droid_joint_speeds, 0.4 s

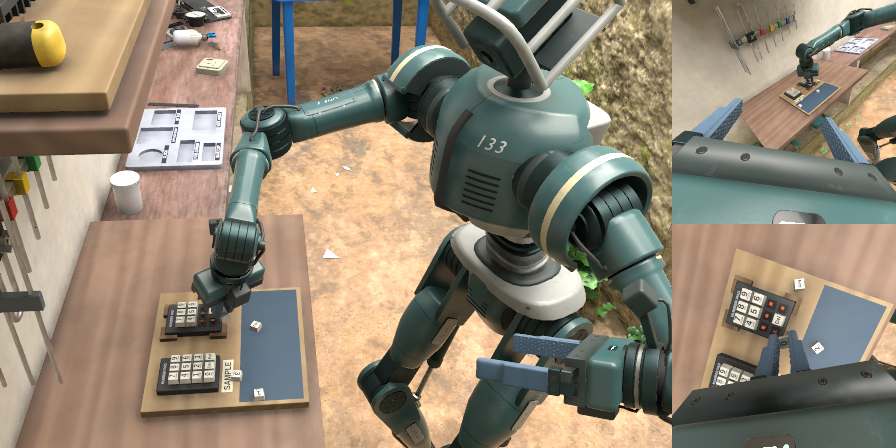R joints 80 15 -88 77 -112 102 141, 520 -108 74, 6 -34 -94, -99 -17 0, 14. L joints -5 59 52 109 125 -89 116, 355 388 357, 52 -80 -30, -82 -37 -44, 110. Torso joints 420. Base. Camera 766 733 900, -39 -70 -60, -88 47 3

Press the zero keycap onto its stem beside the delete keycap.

[-0.05, -0.16, 0.17, -0.63, 0.14, 0.14, 0.74, 0.92, 0.00, 0.00, 0.00, 0.00, 0.00, 0.00, 0.00, 0.00, 0.000, 0.000, 0.000, 0.000]
